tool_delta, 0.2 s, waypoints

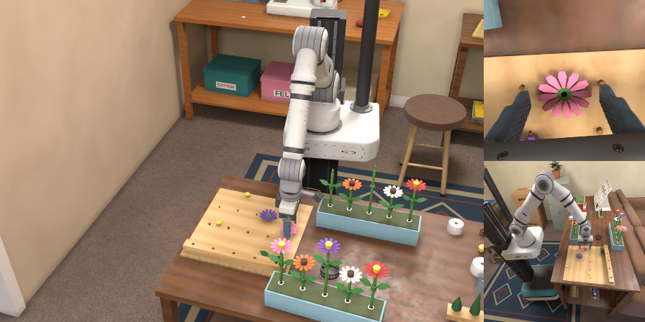R 118 1243 1381, 0 100 1, -29 1 -96, 72. Base. Camera 1279, -2 58 81, 100 3 0

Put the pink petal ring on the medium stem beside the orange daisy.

R500500510500500500500 B500500500
